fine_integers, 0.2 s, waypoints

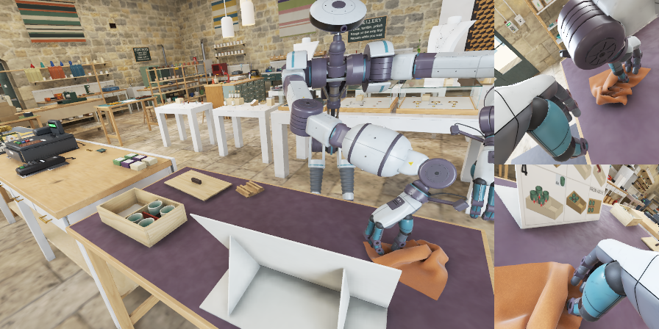R 806 103 863, 1 0 -100, 21 -98 1, 23, tips 21 34 153, 30 79 154, 6 75 155. L 742 335 974, 0 0 -100, -94 34 0, 44, tips 21 -26 153, 30 -90 155, 6 -90 154. Base. Camera 1463 -106 1421, -88 -26 -39, -24 97 -11
80572,10300,86262,31189,3278,136,2264,2106,3418,15333,3009,7926,15429,584,7518,15462,74189,33493,97372,-17987,25734,-37,4350,2105,-2626,15309,3003,-8997,15463,575,-9037,15432,0,0,0

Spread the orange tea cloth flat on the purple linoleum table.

80573,10204,86038,31131,3266,108,1424,2106,3916,15333,3009,7524,15429,584,7018,15462,74236,33490,97352,-17991,25738,-33,4358,2118,-2598,15312,3001,-8954,15460,578,-8995,15425,-6,-17,-2
